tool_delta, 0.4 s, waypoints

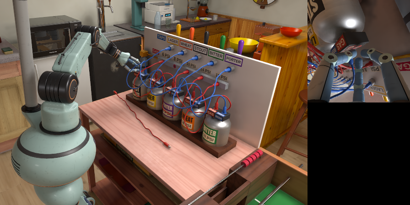R -82 615 1613, 83 56 3, 43 -68 59, 11, tips 0 -14 146, 12 7 147, -12 7 147. Base. Camera 844, 1 47 88, 100 -3 0

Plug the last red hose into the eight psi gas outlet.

R473496452504502493524t500488500i511506500m489506500
